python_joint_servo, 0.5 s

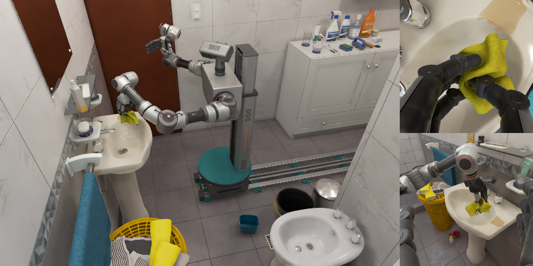R joints 82 49 -17 121 -83 72 -73, 409 -148 1178, 54 83 -17, 84 -54 6, 126, tips 0 -75 145, 23 74 147, 0 74 147, -23 74 147. L joints 94 22 -64 73 -106 101 -95, 666 104 918, 32 -8 -94, -75 -62 -20, 2, tips 0 10 145, 23 8 143, 0 -10 148, -23 4 143. Torso joints 442. Base. Camera 443 1534 1815, -13 -78 -62, -98 18 -3
right.servo_j([1.423, 0.857, -0.295, 2.113, -1.442, 1.263, -1.281])
right.gripper.move(0.126)
right.move_thumb(0.000, -0.075, 0.145)
right.move_index(0.023, 0.074, 0.147)
right.move_middle(0.000, 0.074, 0.147)
right.move_ring(-0.023, 0.074, 0.147)
left.servo_j([1.641, 0.386, -1.111, 1.273, -1.857, 1.770, -1.666])
left.gripper.move(0.002)
left.move_thumb(0.000, 0.010, 0.145)
left.move_index(0.023, 0.008, 0.143)
left.move_middle(0.000, -0.010, 0.148)
left.move_ring(-0.023, 0.004, 0.143)
torso.move(0.442)
base.move(0.000, 0.000, 0.000)

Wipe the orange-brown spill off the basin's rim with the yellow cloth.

left.servo_j([1.692, 0.122, -1.162, 0.915, -1.879, 1.653, -2.105])
left.gripper.move(0.000)
left.move_thumb(0.000, -0.007, 0.136)
left.move_index(0.023, 0.009, 0.142)
left.move_middle(0.000, 0.005, 0.142)
left.move_ring(-0.023, 0.005, 0.142)
